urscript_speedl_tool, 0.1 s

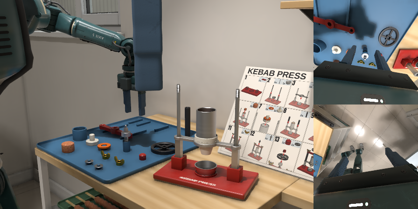R -9 42 327, 0 100 0, 3 0 -100, 110. L -79 295 1128, 1 100 0, 74 0 -68, 56. Base. Camera 425, -1 24 97, 100 2 0

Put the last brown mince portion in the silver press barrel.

speedl(in_tool([0.000, 0.000, 0.000, 0.00, 0.00, 0.00]), a=5) # right
rq_move(0) # right
speedl(in_tool([-0.166, -0.192, 0.080, -0.01, 0.01, -0.09]), a=5) # left
rq_move(126) # left
set_base([0.000, 0.000, 0.00])
